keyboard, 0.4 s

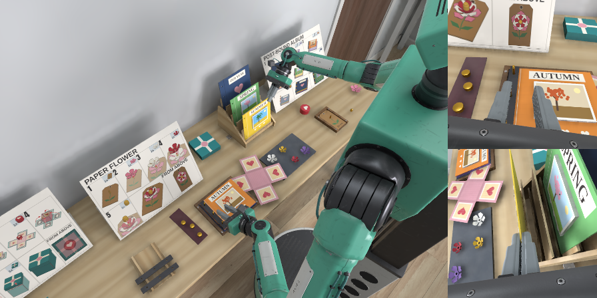R 223 1099 1086, -43 70 -58, -66 19 72, 1. L 16 1178 564, -63 45 63, 74 12 66, 29. Base. Camera 2068, 1 81 59, 100 -1 0

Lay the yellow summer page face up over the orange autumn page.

R> d2 r75 s2 x1 L> d34 r12 w17 k2 e2 j15
